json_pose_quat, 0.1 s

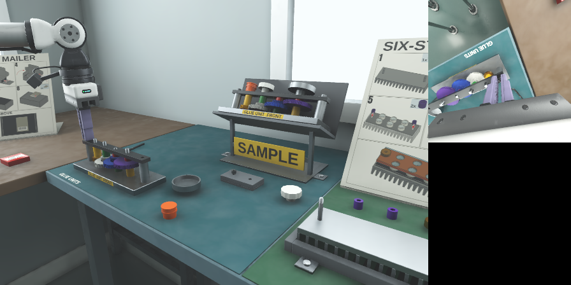R 618 172 79, 0 0 -100, 39 92 0, 8. Base. Camera 165 -443 269, 82 49 -30, 50 -87 -4
{"arm": {"position": [0.618, 0.172, 0.079], "rotation": [0.002, 0.201, 0.980, 0.000], "gripper": 0.008}, "base": [0.000, 0.000, 0.000]}

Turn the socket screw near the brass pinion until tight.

{"arm": {"position": [0.618, 0.172, 0.078], "rotation": [0.002, 0.201, 0.980, -0.002], "gripper": 0.023}}
